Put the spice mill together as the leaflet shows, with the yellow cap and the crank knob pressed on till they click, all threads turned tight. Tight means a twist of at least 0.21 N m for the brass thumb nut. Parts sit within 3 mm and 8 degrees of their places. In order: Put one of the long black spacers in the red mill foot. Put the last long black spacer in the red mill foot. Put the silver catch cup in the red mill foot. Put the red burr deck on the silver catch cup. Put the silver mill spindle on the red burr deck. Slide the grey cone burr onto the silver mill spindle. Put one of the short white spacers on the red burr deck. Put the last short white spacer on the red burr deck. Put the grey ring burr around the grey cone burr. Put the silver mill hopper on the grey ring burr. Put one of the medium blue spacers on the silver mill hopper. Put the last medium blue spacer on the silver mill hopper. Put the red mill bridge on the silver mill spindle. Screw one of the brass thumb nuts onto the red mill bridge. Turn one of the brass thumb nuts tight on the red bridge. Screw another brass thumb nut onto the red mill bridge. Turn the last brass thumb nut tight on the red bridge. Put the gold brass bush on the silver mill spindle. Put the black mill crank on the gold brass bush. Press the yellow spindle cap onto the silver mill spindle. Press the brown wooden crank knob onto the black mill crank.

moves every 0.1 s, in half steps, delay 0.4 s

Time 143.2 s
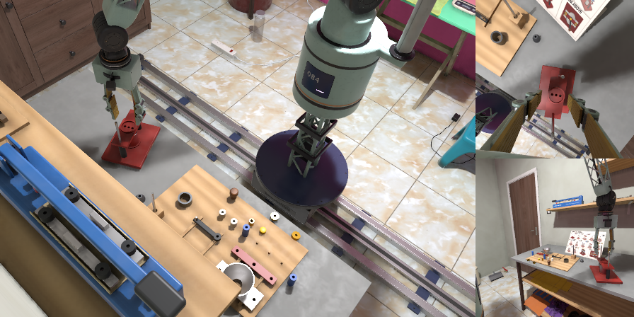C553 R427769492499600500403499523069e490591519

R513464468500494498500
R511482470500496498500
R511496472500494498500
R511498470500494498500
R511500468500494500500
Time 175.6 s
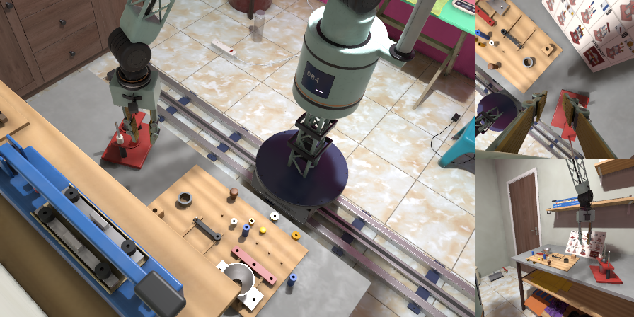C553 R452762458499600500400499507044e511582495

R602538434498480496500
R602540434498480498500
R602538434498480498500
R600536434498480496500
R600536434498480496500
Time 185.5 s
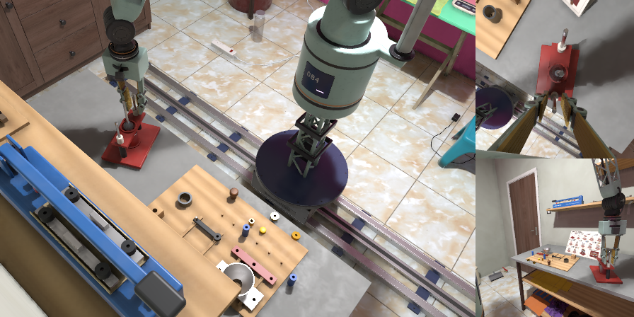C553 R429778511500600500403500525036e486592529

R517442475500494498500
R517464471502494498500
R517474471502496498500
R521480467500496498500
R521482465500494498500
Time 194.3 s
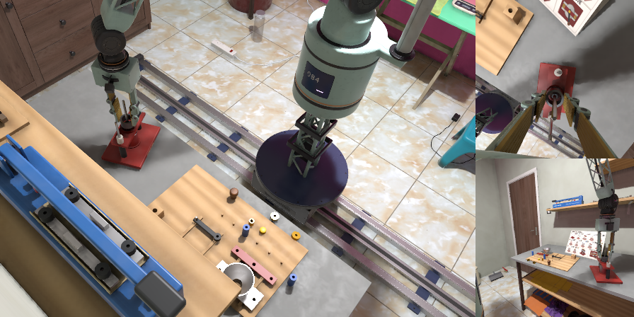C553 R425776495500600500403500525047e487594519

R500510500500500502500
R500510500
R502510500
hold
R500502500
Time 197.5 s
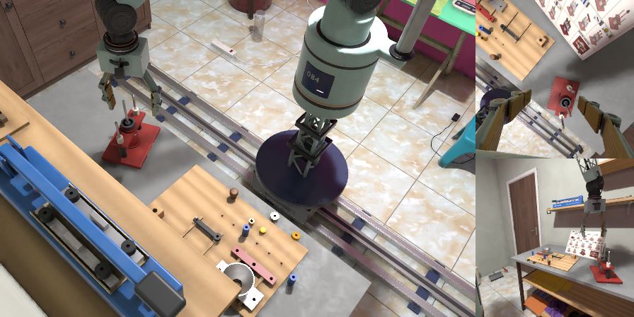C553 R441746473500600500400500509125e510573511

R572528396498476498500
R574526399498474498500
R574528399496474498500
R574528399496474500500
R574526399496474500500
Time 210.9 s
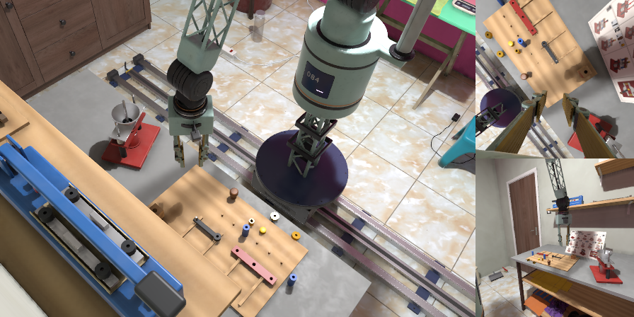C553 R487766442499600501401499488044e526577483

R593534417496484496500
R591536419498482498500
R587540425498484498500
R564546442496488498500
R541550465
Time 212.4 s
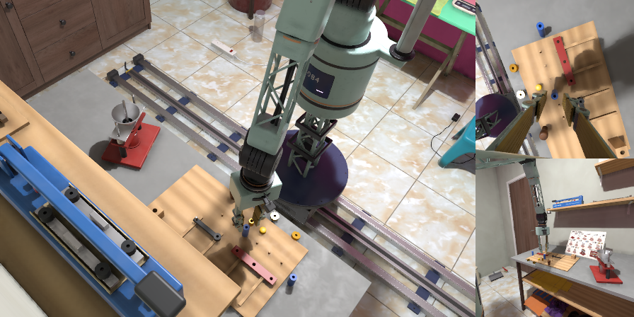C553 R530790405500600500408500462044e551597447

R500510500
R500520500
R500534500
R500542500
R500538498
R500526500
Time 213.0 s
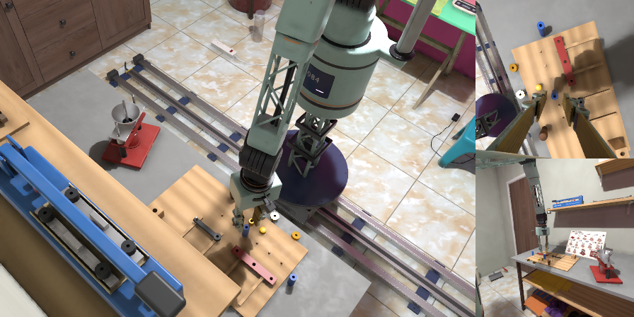C553 R530791405500600500408500461044e551597446

R500510500
hold
hold
R500500502500500500467
hold
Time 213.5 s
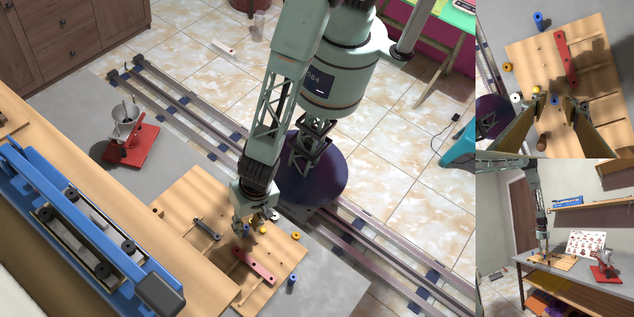C553 R530800405500600501408500461044e549605442

hold
hold
hold
hold
hold
hold
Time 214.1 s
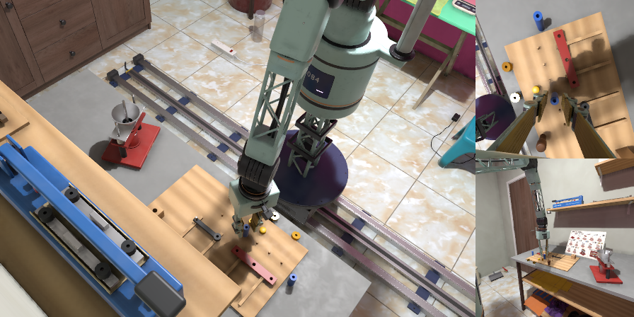C553 R530800405500600500408500461026e549605442

R500488500
R496472502
R484448509500502500500
R467432521500504500500
R443432540500510498500
R420442555502516498500
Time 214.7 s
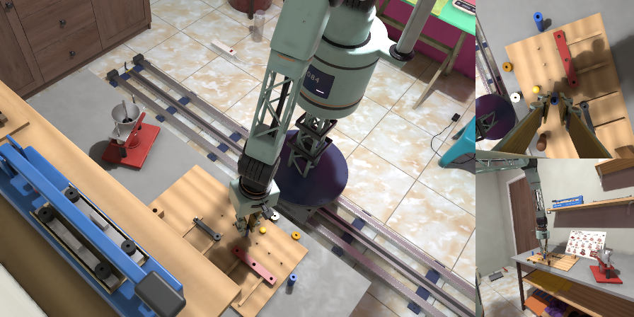C553 R530798405500600500408500461020e549604443

R406454563502518498500
R402456565502518500500
R402456567502516502500
R404456567504516502500
R404456565504518502500
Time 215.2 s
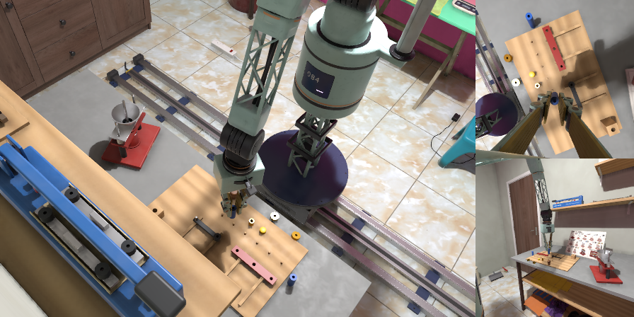C553 R516782415500600499405500469020e544591455

R404456565504518502500
R404458565502518502500
R402456565502518502500
R402456567502516502500
R404458567502516502500
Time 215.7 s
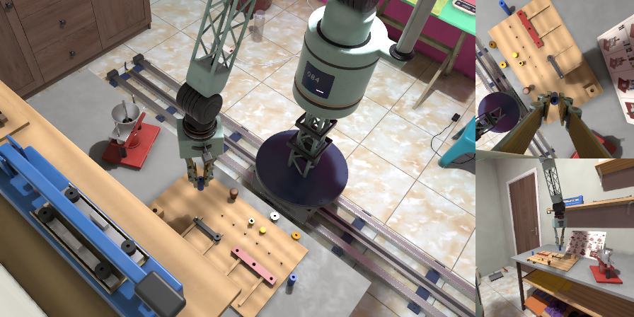C553 R487769434501600499401501486020e527582477

R404456565502518502500
R402456565504518502500
R402456565504518502500
R402458565502518502500
R404458565502516502500
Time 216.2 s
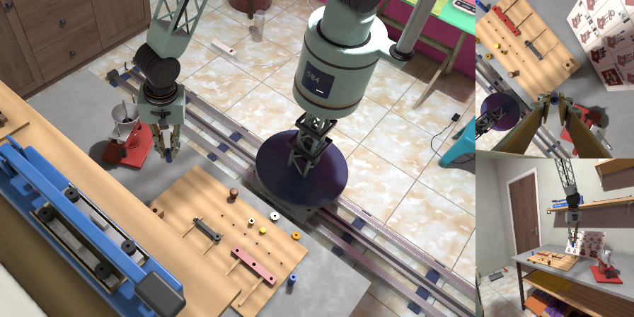C553 R464758449501600499400501500020e518578491

R404460565502516504500
R410466561502516504500
R420478555502514502500
R441506540502508502500
R461530525502504502500
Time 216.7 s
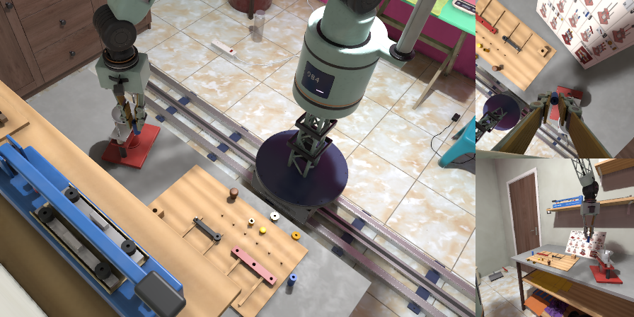C553 R435745468501600499402501518020e507577509

R482534509502502504500
R494526502
R502512500
R502508498
hold
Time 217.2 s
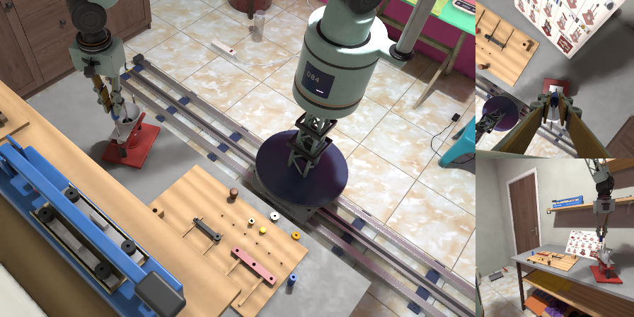C553 R421747478502600500403502526020e499583515

hold
R500500500
hold
hold
R500504500
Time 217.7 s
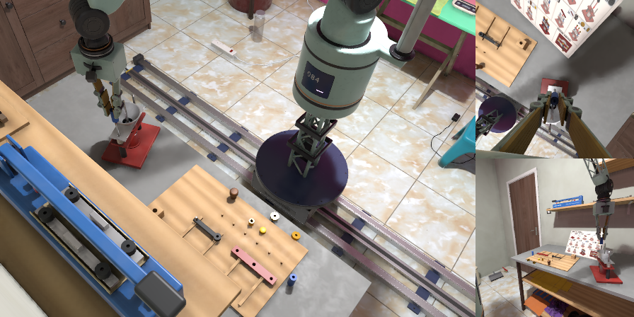C553 R421749478500600500403500525020e498583514

R500510500
R500512500
R500512500
R500512500
R500512500
R500510500
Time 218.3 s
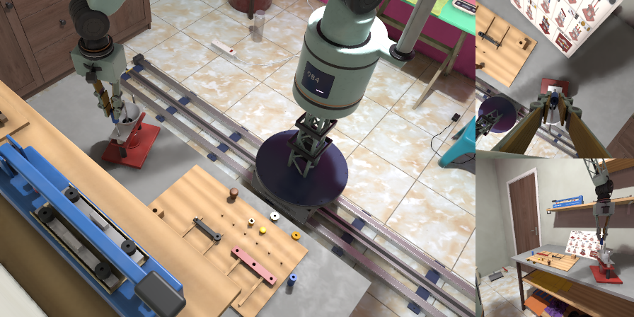C553 R421750478500600500403500525020e498584514

hold
hold
hold
R500510502
R500524500
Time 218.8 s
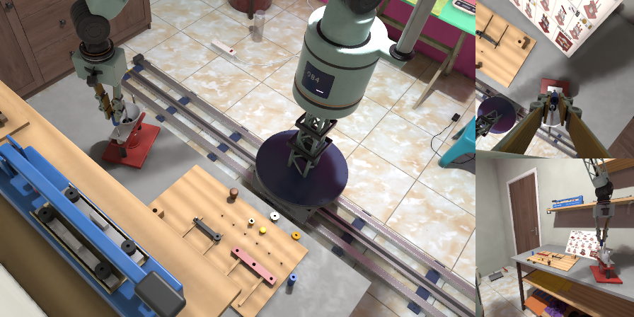C553 R421753478500600500403500525020e497586513

R500544500
R500558500
R500558500
R500546500
R502530500
R500520500500500502516
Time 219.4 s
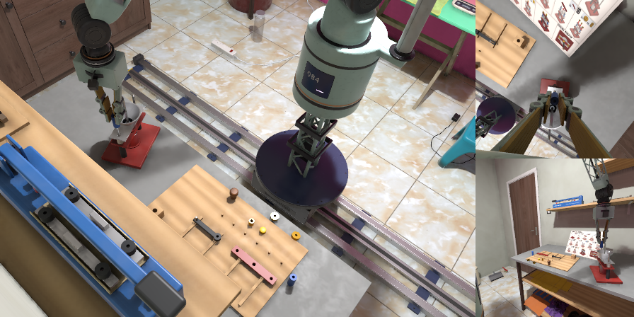C553 R421758478500600500403500525020e495589513

hold
hold
R500500500
hold
hold
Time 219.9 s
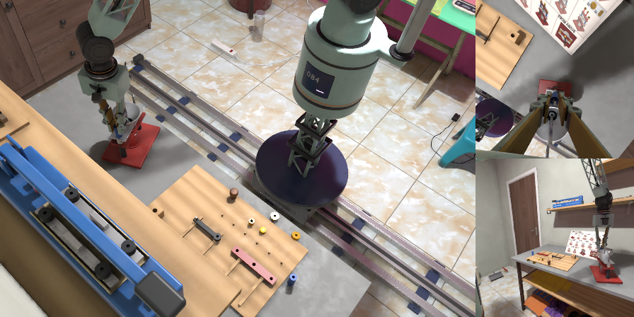C553 R421769478500600500403500525020e491595511

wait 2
R500486500
R500470500
R504446498
R508436494500500500508
R514444489500496498500
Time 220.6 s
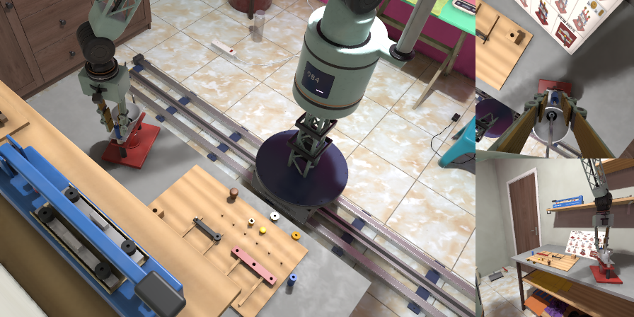C553 R421769478500600500403500525036e491595510

R521466483500494498500
R525488477500494498500
R531496475
R531500479500496498500
R527504481
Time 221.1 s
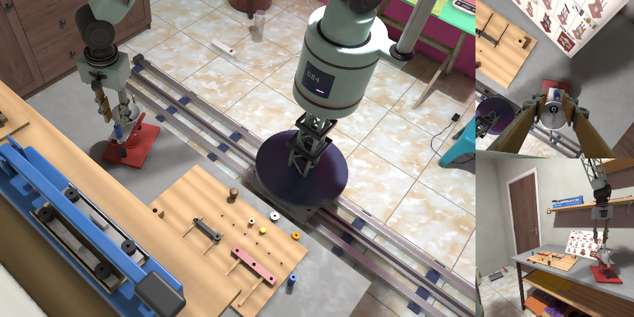C553 R423756476499600500403499524044e497587512

R531504475500496500500
R541506467500494500500
R560510454500490500500
R576514441500486498500
R591518429500484498500
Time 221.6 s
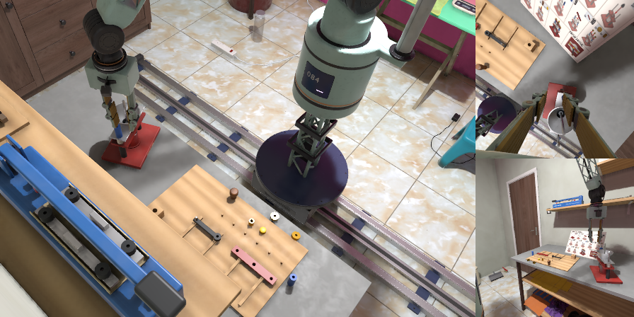C553 R430755470500600500402500520044e501584509

R597522423500482498500
R599522421500482500500
R599522421500480498500
R599520423498480498500
R599522425498482498500
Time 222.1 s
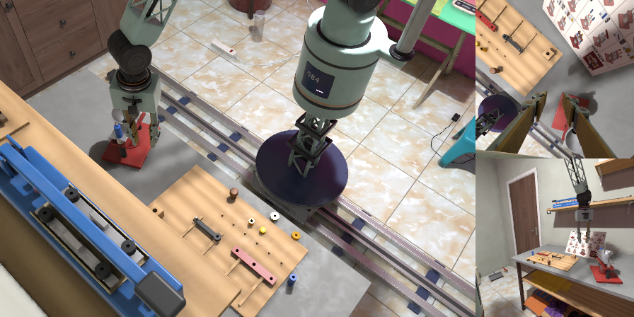C553 R450759456499600500400499509044e509582499

R599522423498482498500
R599522421498482496500
R597522423498480496500
R599520423498480496500
R599522423498482498500
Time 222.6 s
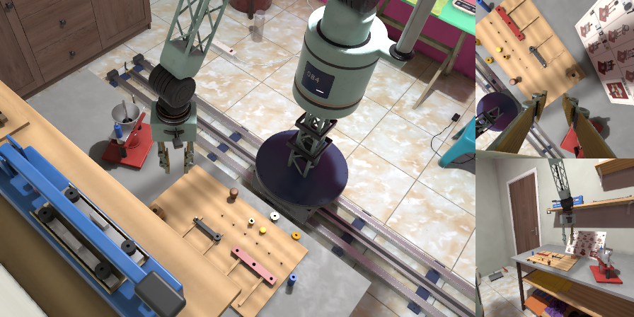C553 R476765435498600501400498491044e523581482

R599522423498482498500
R599522423498482498500
R599522423498482496500
R599522421498480496500
R597522421496480498500
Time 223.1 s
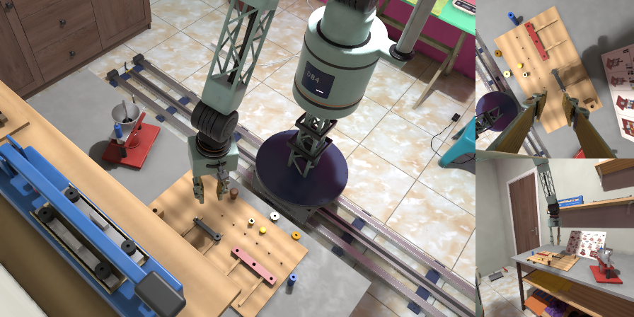C553 R506771413499600501404499472044e541585462

R597522423496482498500
R597522423498482498500
R597520421498480498500
R599522423498480498500
R597524425496482498500
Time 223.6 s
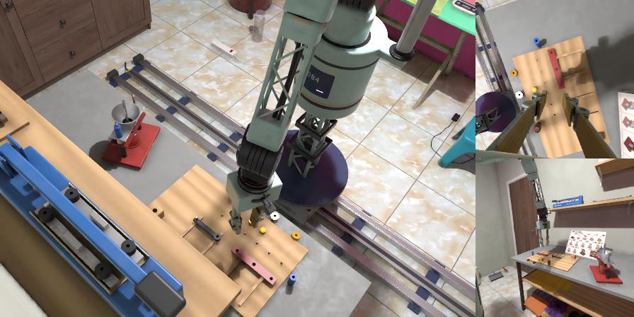C553 R530776394499600501410499457044e555590450

R591528429496484496500
R566540446496488496500
R541546465496494498500
R519540485496498498500
R506526494
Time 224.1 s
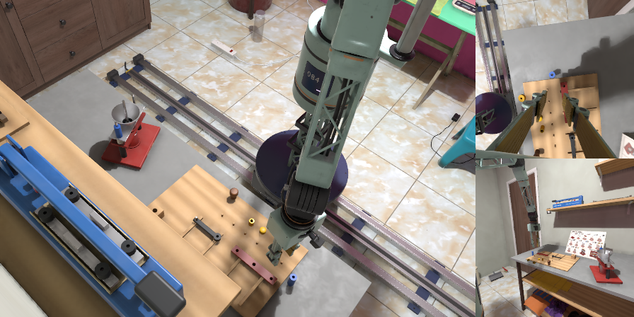C553 R556782374499600502418500442044e573598437

R500512500
R498506500
hold
hold
R500500500
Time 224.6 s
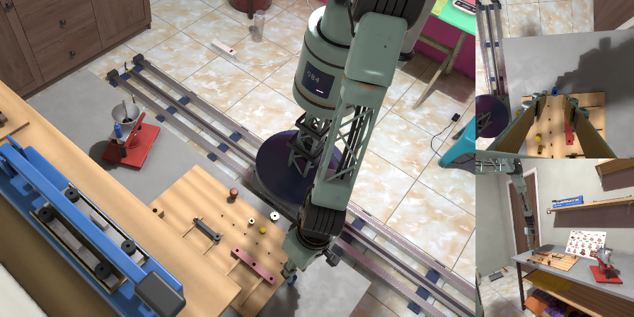C553 R564792368499600501421500439044e580608429

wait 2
R500510500
R502520498
R502534498
R500542500
R500538500
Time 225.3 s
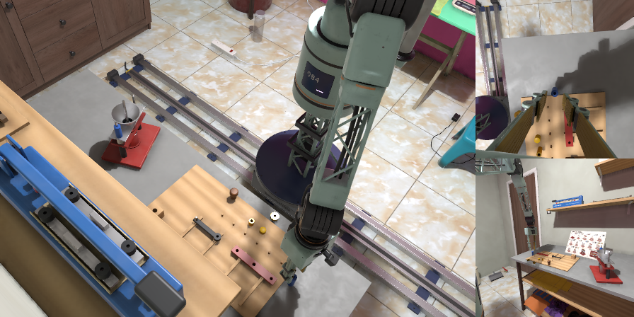C553 R564792368500600500421500439044e579608429

R500526498
R500512500
hold
hold
R500498500500500500467
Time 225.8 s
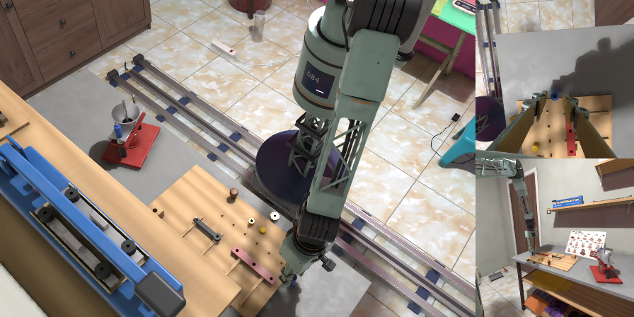C553 R564801368500600501421500439044e578614426

R500500500
hold
hold
hold
hold
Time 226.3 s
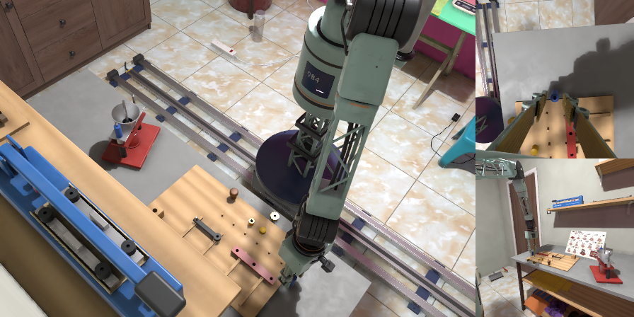C553 R564802368500600500421500439044e578616425

hold
hold
hold
hold
hold
hold
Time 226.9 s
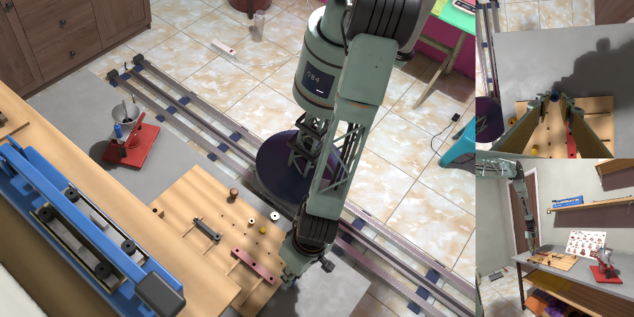C553 R564802368500600500421500439022e578616425

R500486500
R496470504
R483446517500502500500
R469434535500504500500
R446438562502510498500
R425454581502516498500
R415466591502518498500
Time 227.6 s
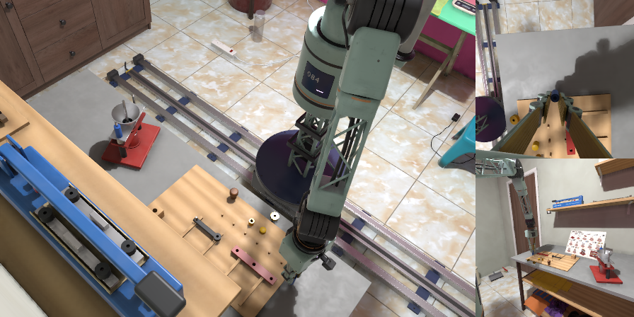C553 R563798368500600500421500439021e578613427

R415466595504516500500
R415466593504516500500
R415468593506518500500
R415468595506518500500
R415468593504516502500
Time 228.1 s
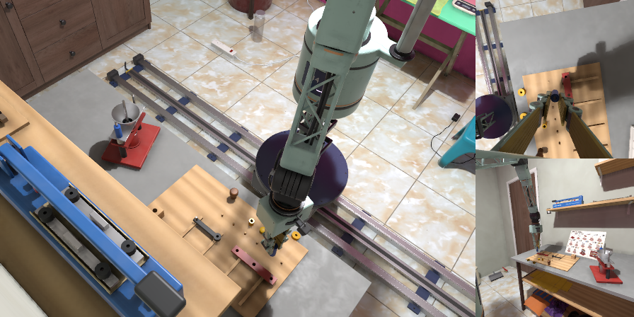C553 R546784387500600498414499449021e567597440

R415470593504516502500
R415468593504518502500
R415468595504518500500
R415466593504518500500
R415468593504518500500
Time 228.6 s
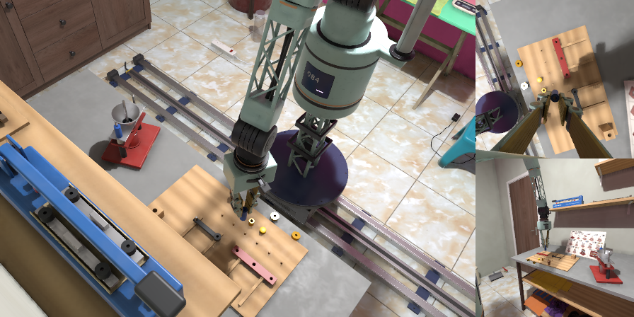C553 R523775412500600498407500462021e550586456

R415468593504516502500
R415468595504516502500
R413468593504518502500
R413468593504518502500
R415468593504516502500
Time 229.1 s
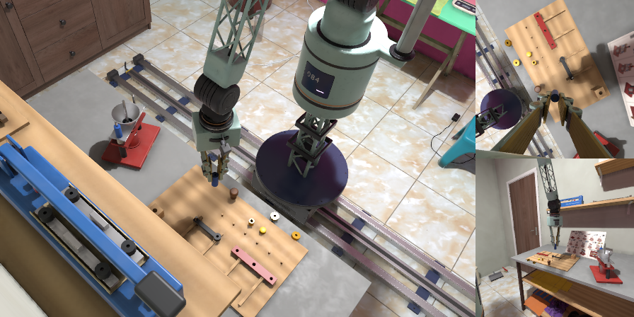C553 R500766436501600498402501478021e535577475

R415468593504516502500
R413468595504518502500
R413468595504518502500
R413468593504518502500
R413468593504516502500
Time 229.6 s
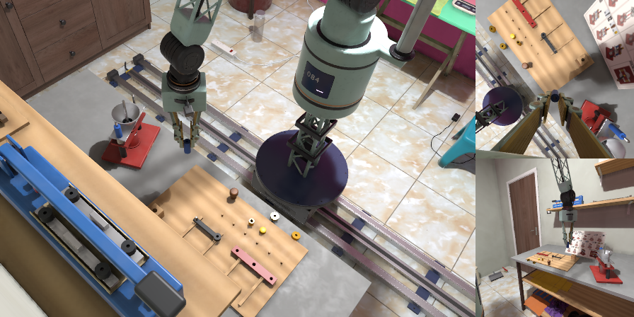C553 R478757461501600498400501493021e524570496

R413468593504516502500
R413466593504518502500
R415468593504518502500
R417474589504516502500
R423482583504514502500
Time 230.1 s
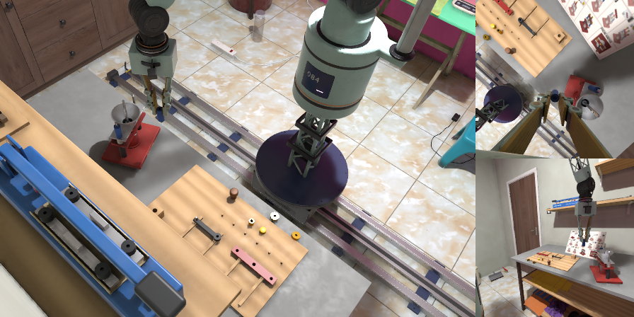C553 R455749486501600498400501509021e515567516

R440508562504510502500
R461532541504506502500
R479540519
R492528506
R498514500
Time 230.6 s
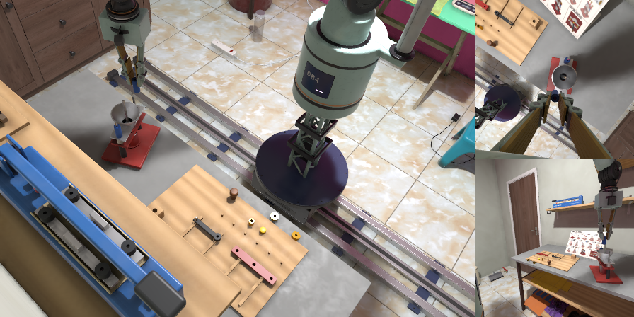C553 R434742509501600499403501523021e507567532

R500508498500500502500
R500504500
hold
hold
hold
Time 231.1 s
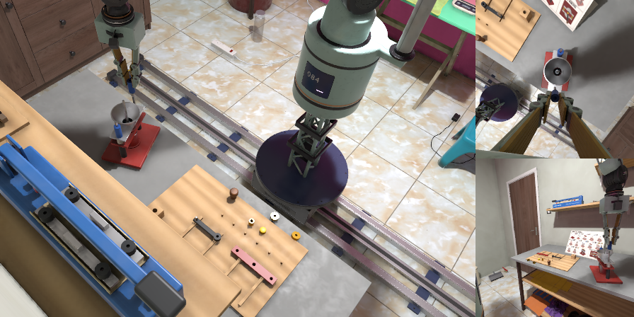C553 R430749512500600500403500525021e501573534

hold
R500504500
R500510500
R500512500
R500512500
R500510500
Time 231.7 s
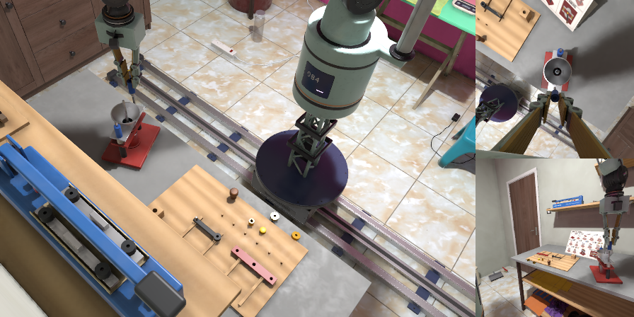C553 R430749512500600500403500525021e500573534

R500512500500500502500
R500510500
hold
hold
hold
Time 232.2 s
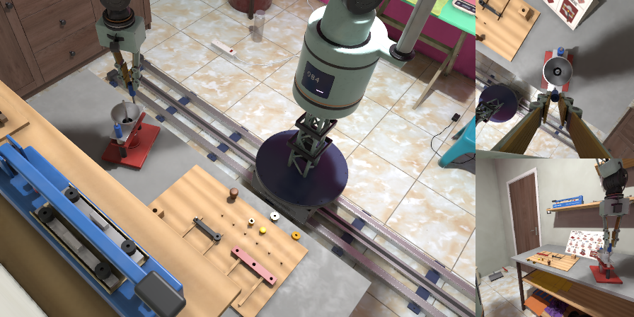C553 R430752512500600500403500525021e499575534

R500510500
R500524500
R500544500
R500556500
R500556500
R500546500
